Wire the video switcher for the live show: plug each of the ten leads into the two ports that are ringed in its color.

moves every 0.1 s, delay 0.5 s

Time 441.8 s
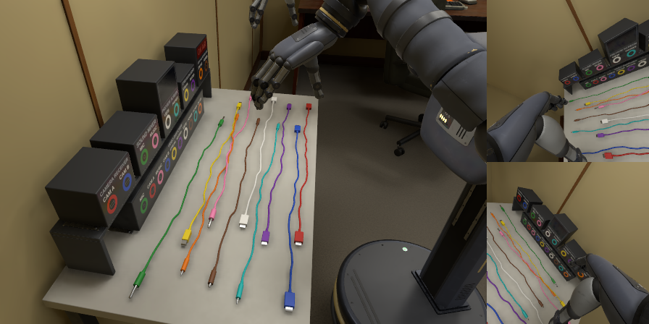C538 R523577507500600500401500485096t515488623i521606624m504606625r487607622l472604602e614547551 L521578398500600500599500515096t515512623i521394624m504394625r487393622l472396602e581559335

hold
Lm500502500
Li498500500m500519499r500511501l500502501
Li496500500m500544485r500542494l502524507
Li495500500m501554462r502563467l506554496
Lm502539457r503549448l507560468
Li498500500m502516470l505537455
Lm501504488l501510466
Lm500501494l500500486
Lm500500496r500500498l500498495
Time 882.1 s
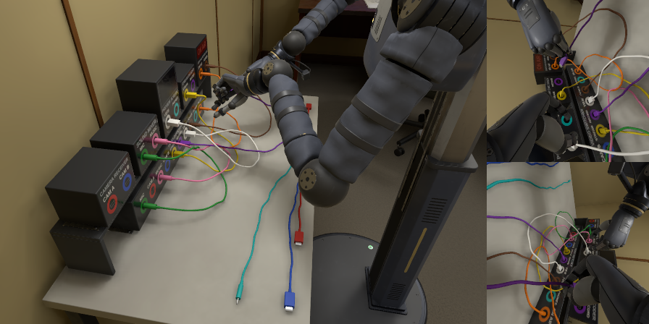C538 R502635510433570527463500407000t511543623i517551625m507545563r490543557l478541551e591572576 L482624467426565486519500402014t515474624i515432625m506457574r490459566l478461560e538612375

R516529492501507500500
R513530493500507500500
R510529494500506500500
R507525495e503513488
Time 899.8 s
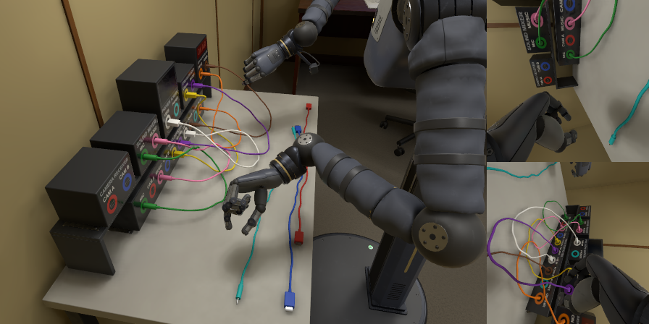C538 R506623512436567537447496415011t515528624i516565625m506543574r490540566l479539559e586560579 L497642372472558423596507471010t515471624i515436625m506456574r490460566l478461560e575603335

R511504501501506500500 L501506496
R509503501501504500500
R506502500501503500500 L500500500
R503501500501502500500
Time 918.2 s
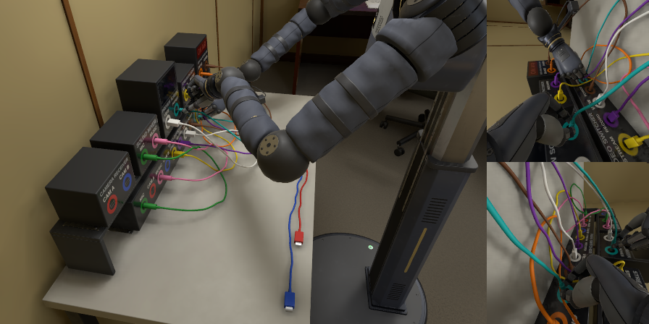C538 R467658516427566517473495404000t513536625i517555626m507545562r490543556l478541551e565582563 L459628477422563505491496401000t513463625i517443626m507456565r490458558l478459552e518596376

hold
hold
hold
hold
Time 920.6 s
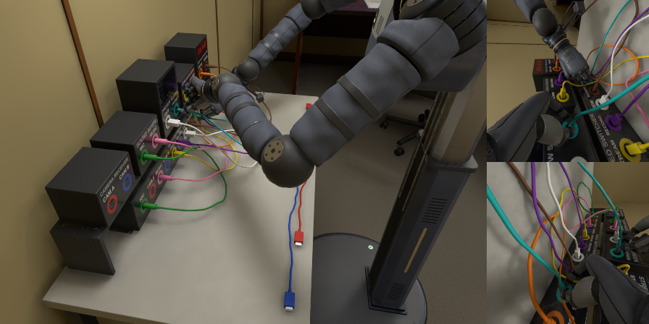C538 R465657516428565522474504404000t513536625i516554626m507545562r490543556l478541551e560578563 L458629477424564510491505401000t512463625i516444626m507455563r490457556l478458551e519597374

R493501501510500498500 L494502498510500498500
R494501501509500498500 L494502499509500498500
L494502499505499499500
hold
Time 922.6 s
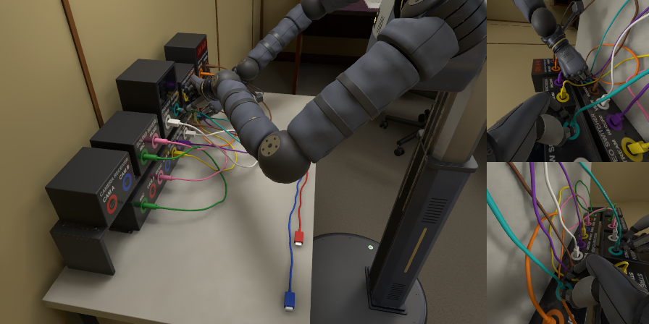C538 R465657516428565525473507404000t514536625i522554626m507545562r490543556l478541551e560578562 L458628477424564512491508401000t515463625i517444626m507455563r490457556l478458551e517596375

R492502505486500503500 L492502502485499503500
R492502504490500502500 L491502501489500503500
R491502502499500501500 L491502500498500501500
R490502501507500499500 L491502498507500499500
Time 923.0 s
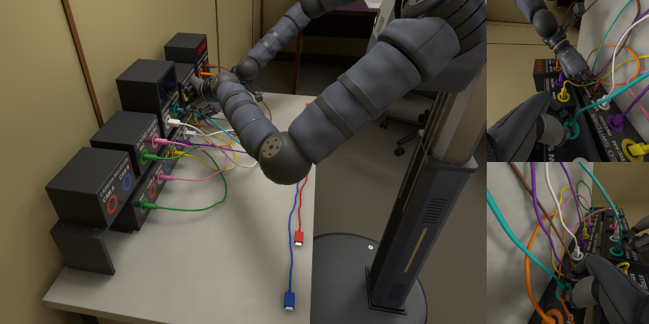C538 R465657516428566523473504404000t514536625i522553626m507545562r490543556l478541551e559577562 L458628477424564510490505401000t515463625i517444626m507455563r490457556l478458551e518596374

R490502500509499498500 L490502498510500498500t499482494
R491502501508500498500 L490502498509499498500
R491502502505500499500 L491502499505499499500
hold
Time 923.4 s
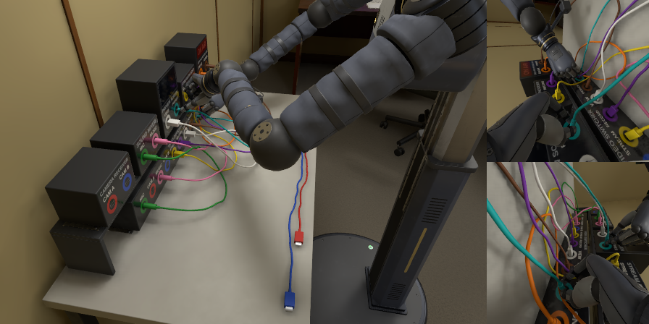C538 R465657517426566512473487405000t513537625i523554626m507545562r490543556l478541551e566585561 L457628478421562499491487401000t515463625i517444626m507455563r490457556l478458551e514593379

hold
R495502501i497483493 L491503500494500502500
R499501501t503513496i496488495m500500503r500499502l501500501 L491503501489500503500
Rt503502499i495499498m500499506r500499503l500499503 L491503501488500502500
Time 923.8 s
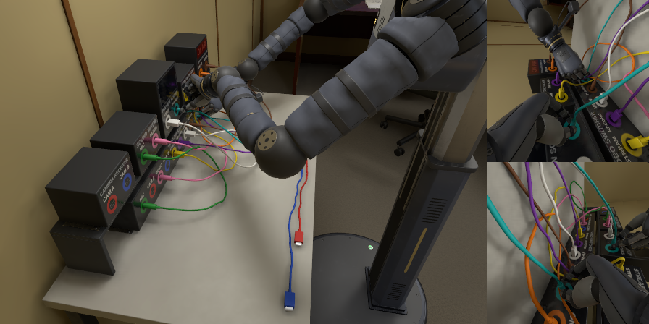C538 R464657517428566520473499404000t513537625i523553626m507545562r490543556l478541551e562581562 L457628478423564507491500400000t515462625i517444626m507455563r490457556l478458551e516595376

R498501500t503494500i496508499m500497508r500498508l501497506 L491502501491499502500
R499502501500497500500t504494500i498509499m499499508r500498507l501498507 L490502499501499500500
R502504501500495500500t503494500i498509500m499500503l501499506 L490502497511500498500
R502505501500496500500t502495500i499504500m500500502r500500502l500500505 L490502497514500498500
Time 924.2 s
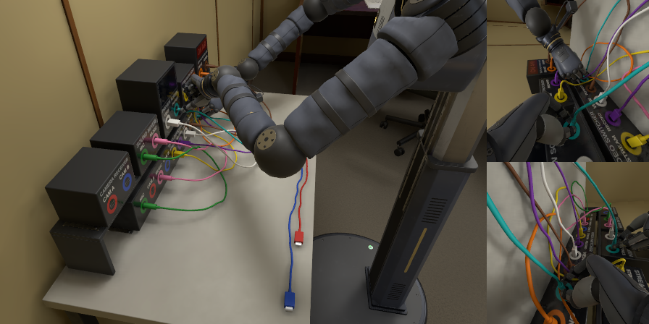C538 R465657517427566520473500404000t512537625i521554627m507545562r490543556l478541551e562580562 L457628478422563504490495401000t515462625i517444626m507455563r490457556l478458551e516594377

R501505500500497500500i499501500m500501502r500500502 L491502497512499498500
R500504501500497500500 L491502498511499498500
R500503502500497500500t500499499 L491503498510500499500
R499503501t499500499 L491503498509500499500
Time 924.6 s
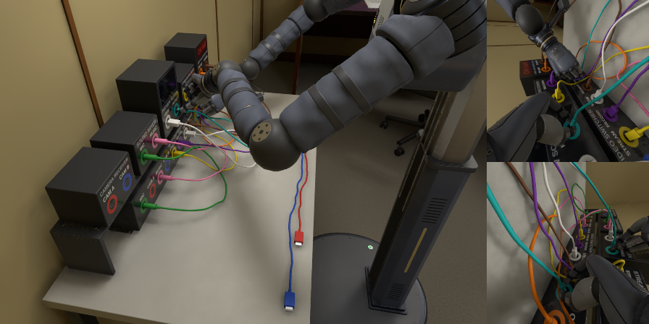C538 R465657517427565518476500403005t515532625i516561625m506543572r490541564l479539558e562580563 L457628478422563501491490401000t515463625i517444626m507455563r490457556l478458551e514593379

R498503500500500500500t499500500 L491503499506499499500
Rt499501500l501500499 L491503501497499501500
Rt499501501 L492503502487500503500
Rl501501499 L493503502485500503500
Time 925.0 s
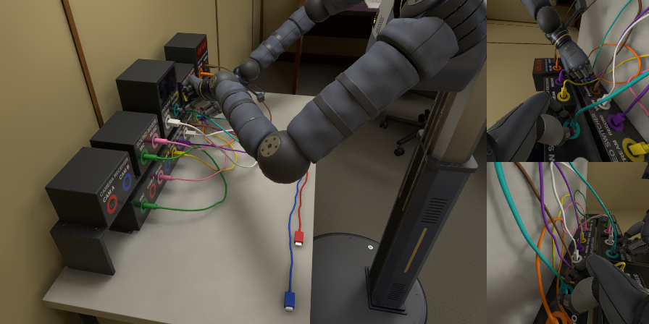C538 R467658517425565515481500402010t516528624i515564625m506543574r490540566l479539561e564581563 L457628478424564513491509401000t514463625i517444626m507455563r490457556l478458551e517596374

Rl500501499 L493502502487500503500
Rt500501500 L493502501489500502500
L493503501491499502500
R498501501i500499500 L493502499500499500500
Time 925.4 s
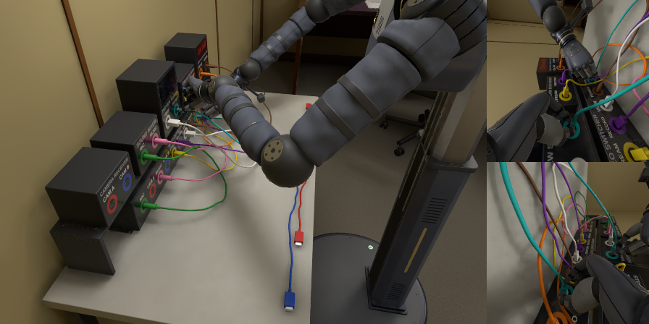C538 R467658516425564514481500402010t515529624i515564625m506544574r490540566l479539561e564581563 L456628477424564514491511401000t514463625i517444626m507455563r490457556l478458551e519597373

Rt501500500 L493502498509500498500
L493502498508500499500
Rl500499499
hold
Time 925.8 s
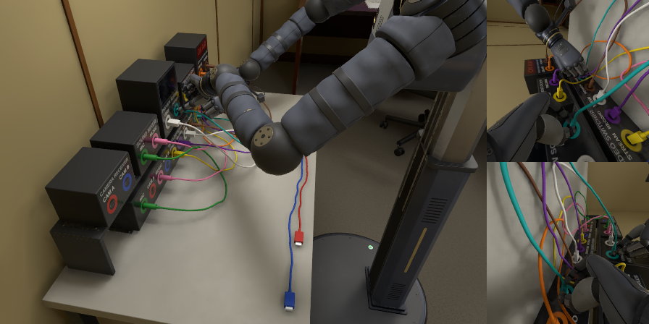C538 R467658516425564514481500402009t514530624i515564625m506544574r490540566l479540560e564581563 L456628478422563503490492401000t513463625i517444626m507455563r490457556l478458551e515594377

hold
Ri500501501
R498502500
R497503500l500500501
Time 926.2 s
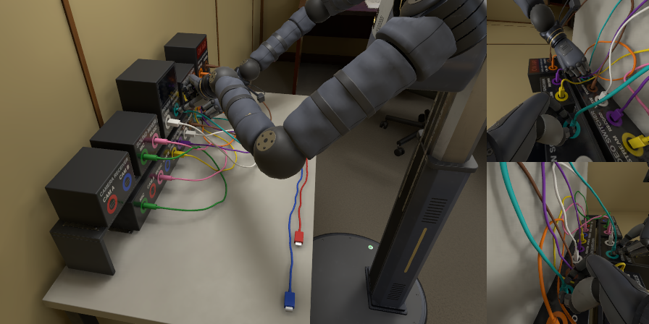C538 R467658516425564514481500402008t515530624i515563625m506544574r490540566l479540560e564581563 L456628478423563507491500400000t513463625i517445626m507455563r490457556l478458551e516595376

R496503500
hold
hold
Rt500501500i500496499
Rt500505500i501492499
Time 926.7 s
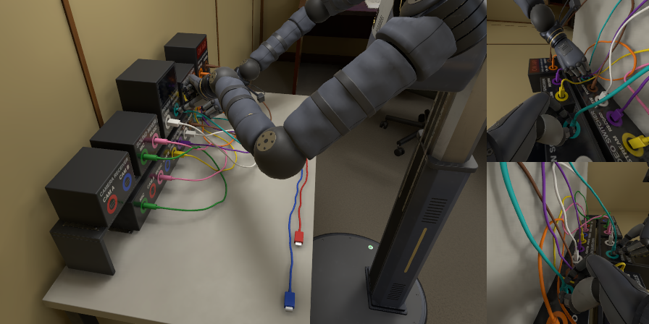C538 R467658517425564514481500402008t515530624i515563626m506544574r490540566l479539559e564581563 L456628478423563507491500400000t513463625i517445626m507455563r490457556l478458551e516595376

R499501500
Rt500505500i500495500
R498502501t501501500i500499500
Rt502514496i502487496m500500498r500500498l500500499
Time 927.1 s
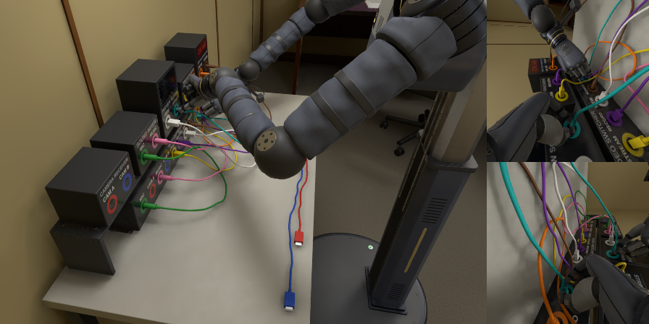C538 R466658517425564514481500402008t515530624i515563626m506544574r490540566l479539560e564581563 L456628478423563507491500400000t513463625i517445626m507455563r490457556l478458551e516595376

R498501501t503525490i505476489m500500497r500500497l501500497
R497500500t504532486i506470484m500500497r500500497
R496500502496499500500t504531486i506470484m500500497r500500497l501501497
R494501503491499502500m500500497r500500497e510516494
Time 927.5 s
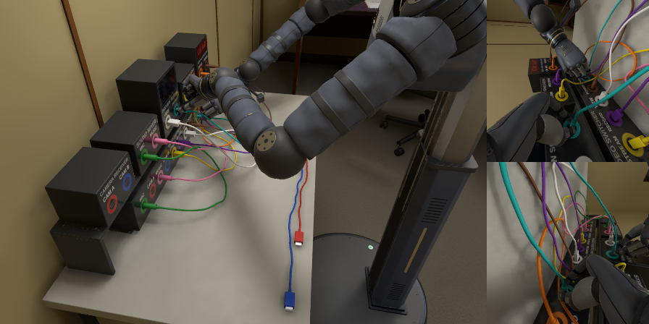C538 R467658516425564514481500402002t514533625i516557626m506544574r490540566l479539560e564581563 L456628478423563507491500400000t513463625i517445626m507455563r490457556l478458551e516595376

R493501504487499503500m500500497r500500497l500500498e512522491
R492501505488499502500m500500497r500500497l500500498e508518490
R491501503498499500500e497503496
R490500501510500498500m500500497r500501497l500501498
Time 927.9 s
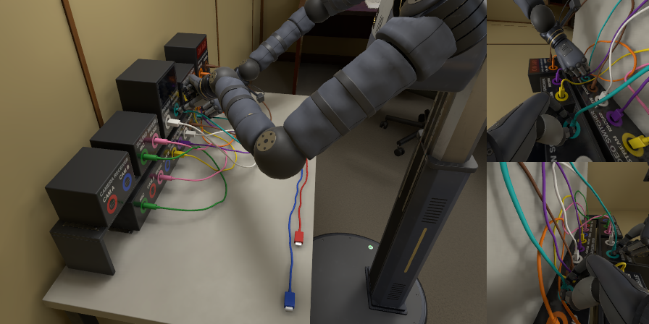C538 R467658516425565514481499402000t514536624i516555625m506544571r490540563l479539557e564581563 L456628478423563507491500400000t513463625i517445626m507455563r490457556l478458551e516595376

R490500500517501497500
R490500500518500497500m500500497l500501498 Lt503482493
R490500500517500497500m500501498r499501498 L494503499
R490499501514500498500
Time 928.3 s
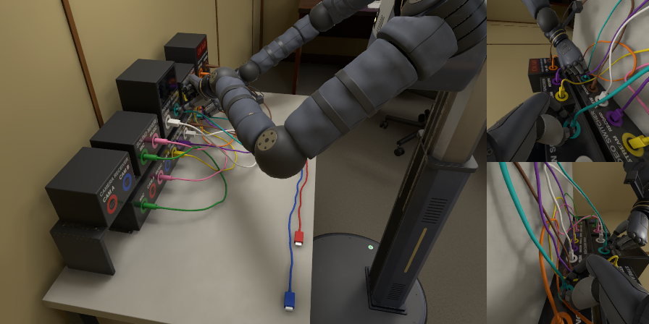C538 R466658517423564502484484403000t515536624i517555625m506544567r490540560l479540554e568588561 L456628478423563507491500400000t513463625i517445626m507455563r490457556l478458551e516595376

R490499503503501500500
R490500504491501502500
R490501506484501503500 Lt505484494
R490500507482500504500
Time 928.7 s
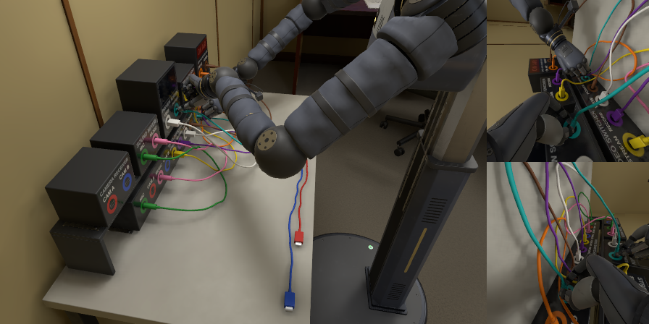C538 R466658517426565517484507402000t516536624i517555625m506544564r490541557l479541552e561579563 L456628478423563507491500400000t511461624i517445626m507455563r490457556l478458551e516595376

R490500507483500504500
R490501507486501504500
R489501505497501502500
R488501503508501500500
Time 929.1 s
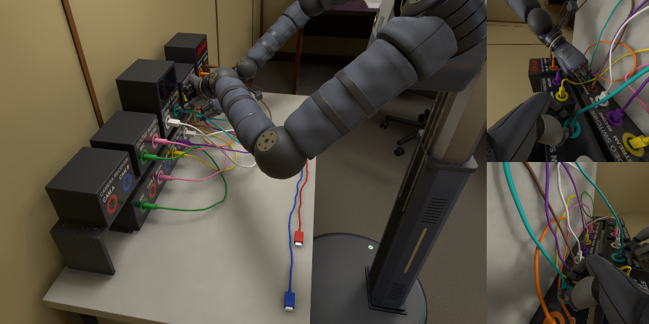C538 R466658516426565518484509402000t517536624i517555625m506545563r490542556l479541551e558576563 L456628478423563507491500400000t511461624i517445626m507455563r490457556l478458551e516595376

R488500503512501498500 Lt506484495
R489500503511501498500 Lt505489496i502514494
R491501503507501499500
R491501504 Lt504492497i501511495
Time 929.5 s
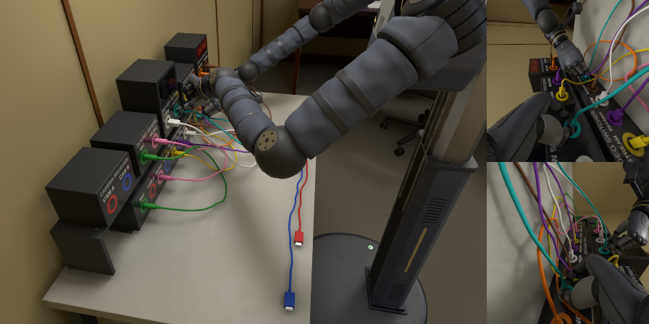C538 R466658517423564502484484403000t517536624i517555625m506545563r490542556l478541551e568588560 L456628478423563507491500400000t512461624i517445626m507455563r490457556l478458551e516595376

Lt504498500i501506498m500500501r500500501l501501501
Li501506498m500501503r500501502l501501502
R492501504m500500499r500501500l500501500 Lt504500500i501504499m500500502r500500503l500500503
R495502502t501522491i504479490m500500502r500500501l500500501 L498503499500500499500t502501500i500501499m500500502r500500502l500501502
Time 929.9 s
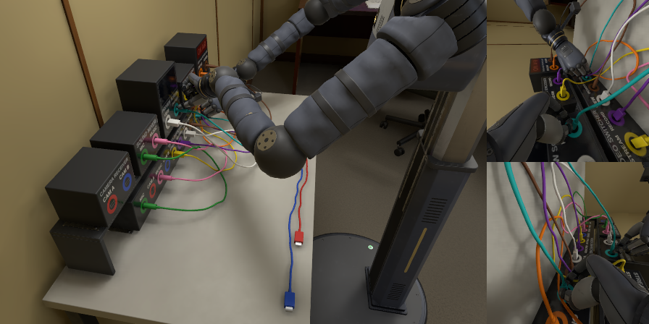C538 R465658517425565512484499401000t517536624i517555625m506545563r490542556l479541551e563583562 L456627478422563508491500400000t512455622i517447625m507455563r490457556l478458551e516594376

R497502501500500500500t499506497i500495497m500498507r500499504l500499503 L500501500t500502500i499499500l500501500
R497502501t499495500i499507500m500500507r500498507l501498507 L499501500500500500500t500504500i499497500r500501499l500500499
R498502501t499494500i499509500m500500504r500499505l500499505 L500501500t501505500i500496500
R500500500t499493501i499509501m500500502l500499503 L504498499t501506501i500495500
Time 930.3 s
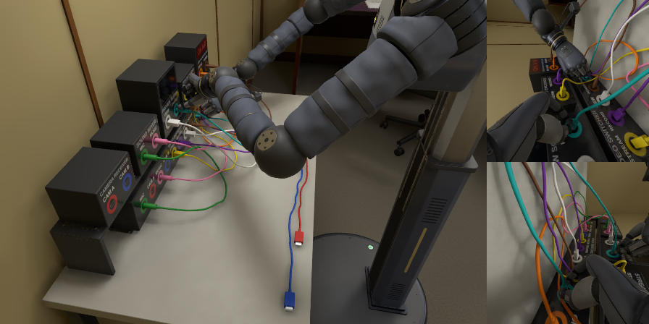C538 R465658517425565512484499401000t517536624i517555625m506545563r490542556l478541551e562582562 L456627478422563508491500400000t512456623i517447625m507456565r490458558l478459552e516595376

R505497499i499507501m500500502r500500502l500500504 L510495498500499500500t502516501i499488500m500501503r500500502l501501502
R509492499t499496501m500500502r500500502 L520491496500496500500t502515501i499489500m500501505r500500504l501501504
R514485500m500500502r500500502l501500504 L530488493500493500500t502511501i499492500m500499504l500500503
R518479501t500499500r500500502l501499503 L537485491500491500500m500500502r500500503l500500503
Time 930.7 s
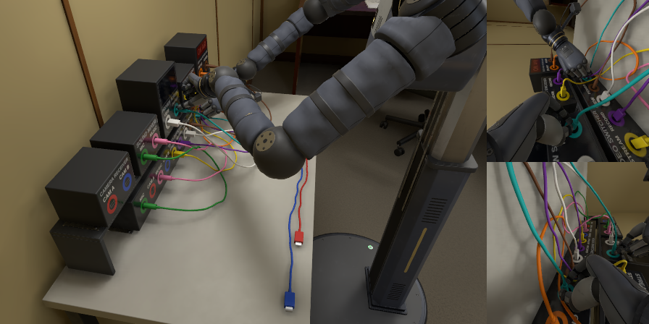C538 R465658517425565512484500401003t516534624i516559625m506544570r490540562l479540556e563582562 L456627478423563508490501400000t511458622i516444625m507455566r490458559l478459553e516595376

R522476501t500501500i500498500m500500501r500500501 L539485488500490500500m499500502e516514497
R525477503t500502500m500499501 L536487482500488500500i500499500r500500502
R526479507 L531491475499487500500m500500502l501500501
R528483510l500500499 L525496468499486500500m500500502r500501501
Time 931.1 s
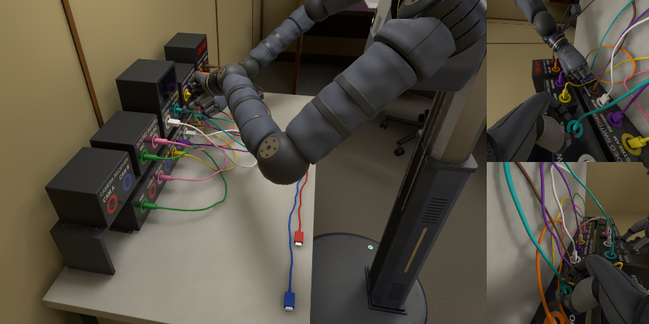C538 R467656516425565512484500401012t515528625i515566626m506544572r490540565l478540560e564580564 L462625476422563505494500400014t514474624i515433625m507456570r490458561l478460556e518597374

R528486511l500500498 L519499463500485500500r500501501l500500501
R530489511500503499500 L515501460500485500500r500501501l500501501
R530490509500506500500l500500498 L513502459499485500500r500501501
R531491507500508500500 L512503458499486500500
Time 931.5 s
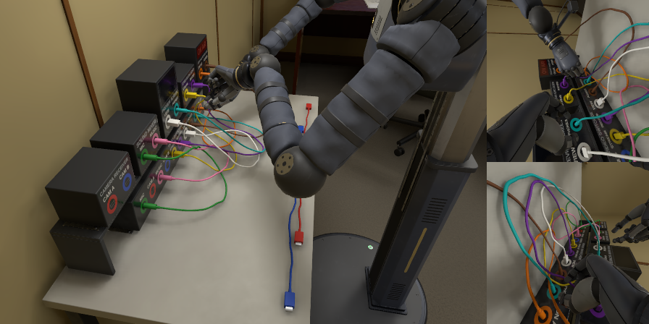C538 R477646518425565512484500401011t515529625i515565626m507544574r490540566l479539563e570571571 L478619469423563493510501401018t514476624i515430625m506456572r490458564l478460558e526603372

R531492506500510500500 L512503459499486500500
R527493504500510500500 L511502462499487500500e516499480
R523495503500508500500 L510502466500488500500e513497482
R515496502501505500500 L507502475500491500500
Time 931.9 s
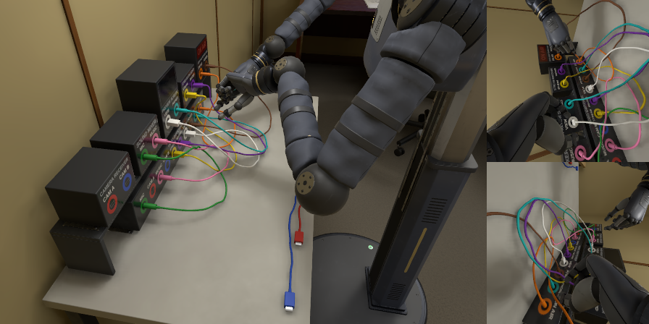C538 R490640523426565515480500402010t515529625i515565626m507543574r490540566l479539561e582564577 L486618453426563476531501405018t514476624i515430625m506456574r490459565l478461559e535608366

R509498501501503500500 L504502484499494500500
L501500493
R501501501 L500500498
hold
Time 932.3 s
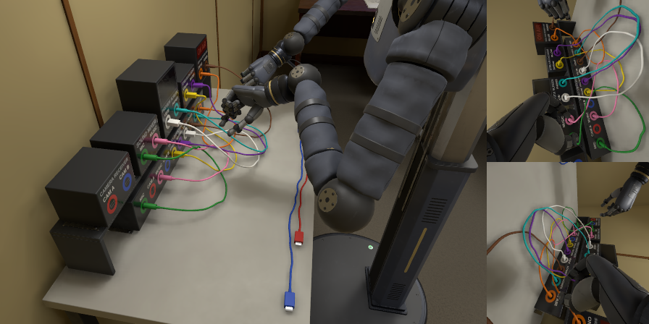C538 R502637525428565524467499406010t515529625i515565626m507543574r490540566l479539560e594562579 L491619435432563462549500413018t514476624i515430625m506456574r490460566l478461559e543608357

hold
hold
hold
R501499500
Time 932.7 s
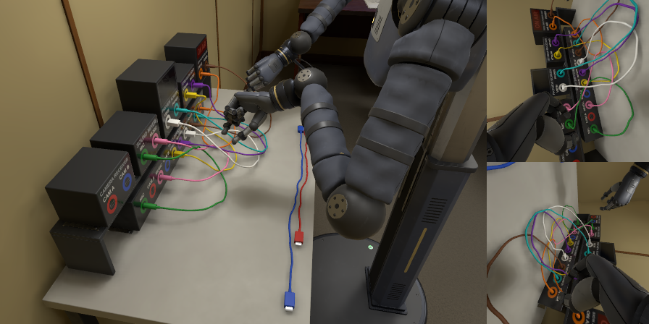C538 R506636526429565528463500407010t515529625i515565626m507543574r490540566l479539560e598560580 L493620429435563457555500417018t514476624i515430625m506456574r490460566l478461559e546608353

R502498500
hold
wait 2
R502500498500502500500t500497500i500503500 L502501496500499500500t501499500
R504501497500505500500 L504503491500497500500t501495499i500504499
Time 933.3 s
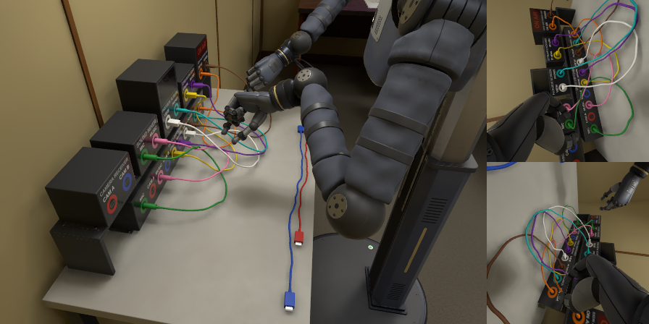C538 R506636526429565528464500407010t515529625i515565626m507543574r490540566l479539560e598560580 L493620429435563457555500417018t514476624i515430625m506456574r490460566l478461559e546608353

R509501495500509500500 L507506483500494500500t501497500i500502500
R513501493500512500500 L510508476500491500500t500497500i500503500
R516502490500516500500 L514510468500488500500t501492499i501508499m500500498r500500498l501499498
R518502490500518500500 L516512462500486500500t500499500i500501500m500500501r500500501l501500500
R519502489501519501500 L517514459500485500500t499503501m500500501r500500501l500500501
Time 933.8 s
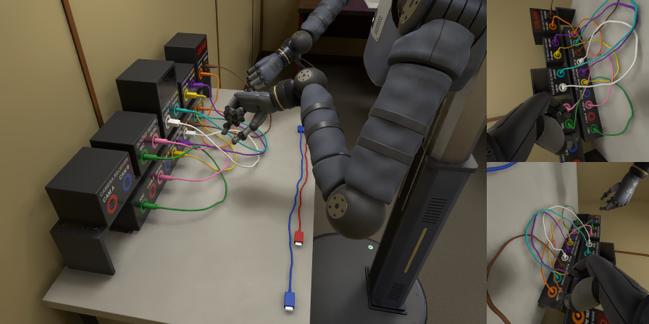C538 R507636526430565529463500407011t515529625i515565626m507543574r490540566l479539560e598560580 L493620428435563457556500417018t515476624i515430625m506456574r490460566l478461559e547607352

R519502490501519501500e492525490 L517514459500485500500t499505501
R518503490501519500500 L517513459500485500500e518488479
R517503491501519500500 L517514459500485500500e517486479
R517504490501520500500 L517514458499484500500e517485481
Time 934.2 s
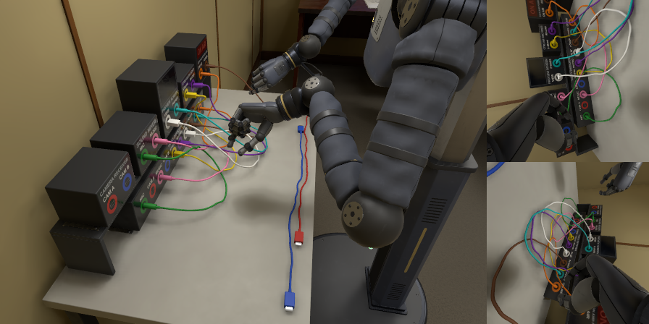C538 R512637523436565540447500415014t514526625i515567626m507543574r490540566l479539560e598564579 L497623418441563449566500425010t516471624i516434625m506456573r490460565l479461559e553607347

R516503490501520500500 L517514459499484500500e516486483
R515504491501519500500 L516514462500484500500
R514505492501519500500 L514515465500484499500
R513505492501520500500 L513517466499486499500
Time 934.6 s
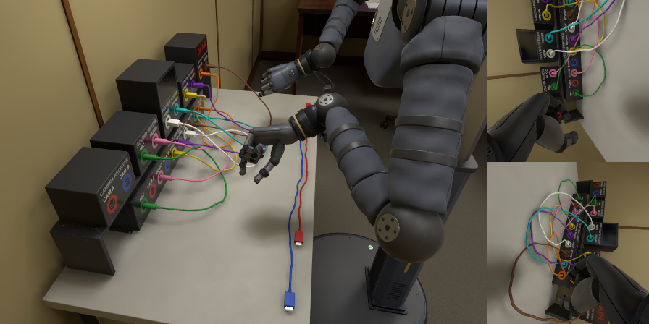C538 R520637520449564557426500433014t514526625i515567626m507543574r490540566l479539560e596574575 L505629400454563438581500441013t515473625i516433625m506456574r490460566l478461560e563602337

R513507492501519500500 L514521466499490500500
R521515487501517500500e507531469 L515525465500492500500
R530522481501514500500e525532463 L514528467500493500500
R531526480500512500500e535529461 L512526472500494500500
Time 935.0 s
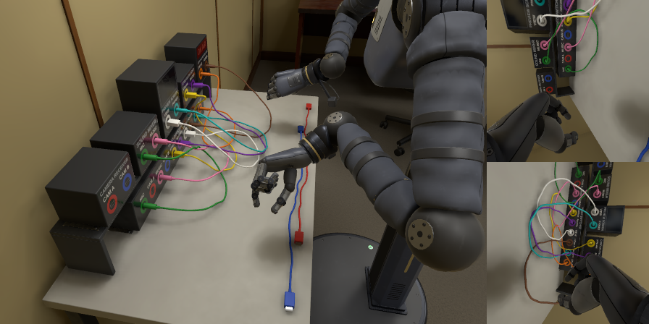C538 R528639516467564570410500457014t514526625i515567626m507543574r490540566l479539560e593589567 L513635382470563429592500461014t515474625i516433625m506456574r490460566l478461560e570596329

R525525483500510500500e533523464 L510522478500495500500
R516520488501507500500e523515474 L506516486500497500500
R509513493501504500500e514508483 L503510492500498500500
R503506497e507503493
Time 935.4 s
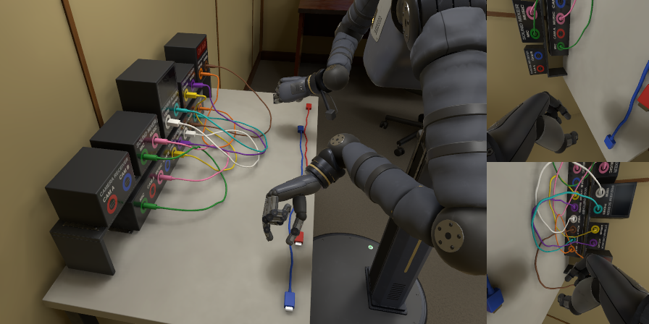C538 R536643512488563576401500483014t514526625i515567626m507543574r490540566l479539560e593602554 L519644367482563424597500477014t515474625i516433625m506456574r490460566l478461560e575590323

L500501500
hold
L500500500
R500500500t500507500i500494500 Lt500495500i499502501
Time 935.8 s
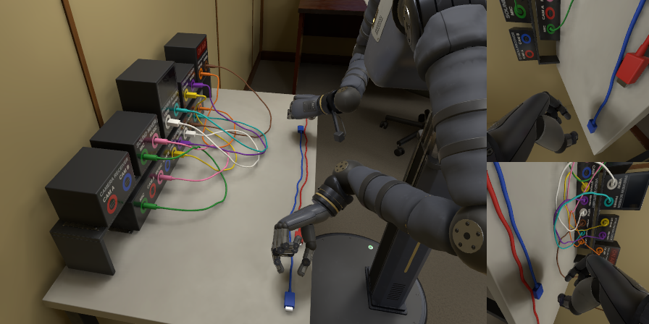C538 R547653505499563578400501499014t514526625i515567626m507543574r490540566l479539560e606612540 L524654357488563423599500484014t515474625i516433625m506456574r490460566l478461560e577587321

R500502499499501501500t501507499i501494499 L500501500t500494500i499503501
R500505497499502501500t502516495i502484495m500500498r500500498l500501498e508503492 L500503500t500494500i500505500
R501509493499503502500t501505499i501494499m500501500r500500499l500501500e513506484 L501506501501501501500t500497499
R502512490498505503500t501511497i502489497m500500498r500500498l500500498e515507478 L501509501502501502500t500493498i501509498m500500499r500500499l501500499
R501515489498505504500t501517493i503483493m500500497r500500497l500500497e515507476 L502512501503501503500t500497499i500504499m500501500r500500499l501500500
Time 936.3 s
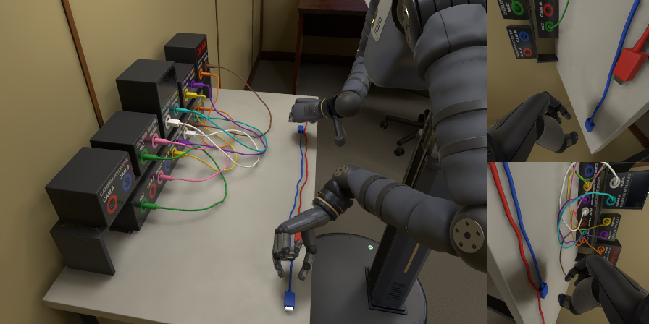C538 R548655504500563578400501500014t514526625i515567626m507543574r490540566l479539560e608613538 L524655356489563423599500485014t515474625i516433625m506456574r490460566l478461560e577587321

R501517491498505503500t499494502i499506502m500500501r500500501l500500501e515506477 L502514501503501503500t501493498i501507498m500500498r500500498l500500498
R501519496l500500502e514503483 L501516501t501489496i502510496m500500497r500500497l500500497
R501518503499501501500e509500493 L500516500t500502501i500499501m500500501r500500501l500500501
R501511510r500500501 L500513500t499508503i499493503m500500502l500500502
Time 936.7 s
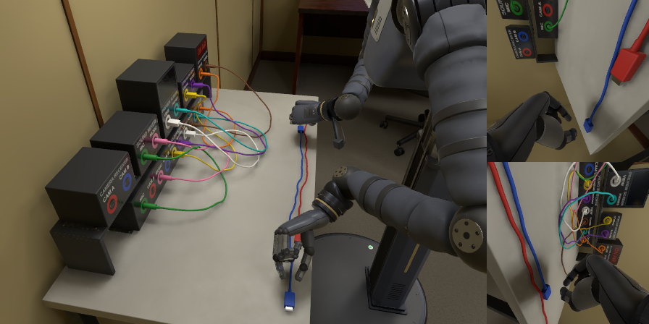C538 R548657502501564577400499503000t516539622i517555623m507543573r490540565l479539559e611614534 L524656356488563424599501485005t515467624i515437626m506456574r490460566l478461560e577587321

R502504515 L500510499
R502502513l501500500 L500506499
R502503509 L500504499t500501500
Rt502498500
